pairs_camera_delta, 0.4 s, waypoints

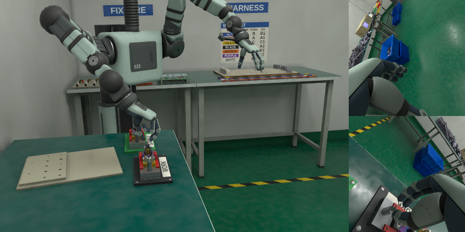R -85 65 998, 2 96 28, 100 -1 -4, 14, tips 13 26 104, 20 52 105, 5 53 105, -8 34 56. L 315 -207 1351, 3 96 28, -66 -19 73, 81, tips 13 10 103, 18 -89 104, 3 -89 105, -11 -90 102. Base. Camera 416, -3 -96 -27

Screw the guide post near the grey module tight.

R: position x=+7 y=-58 z=+15 rotation rx=+0.0 ry=+0.3 rz=+0.1 grip=+26 thumb thumb_x=+0 thumb_y=-14 thumb_z=+0 index index_x=+0 index_y=+15 index_z=+0 middle middle_x=+0 middle_y=+15 middle_z=+0 ring ring_x=+0 ring_y=+0 ring_z=+0 | L: position x=+0 y=+0 z=+1 rotation rx=-0.1 ry=+0.0 rz=+0.0 | base forward=+0 left=+0 turn_left=+0.0
